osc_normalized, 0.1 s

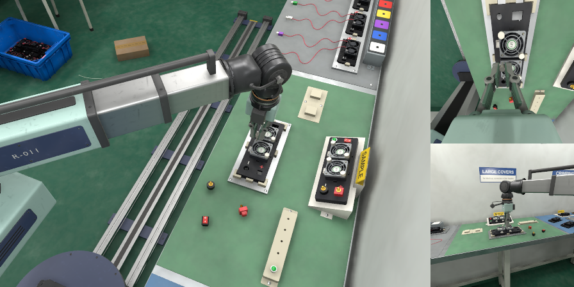R 509 -494 79, 3 3 -100, 0 -100 -3, 11. Base. Camera -75 -612 796, 56 23 -79, 37 -93 0

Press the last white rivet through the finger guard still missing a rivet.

[0.004, 0.003, -0.025, 0.000, 0.000, 0.000, 1.00, 0.000, 0.000, 0.000]
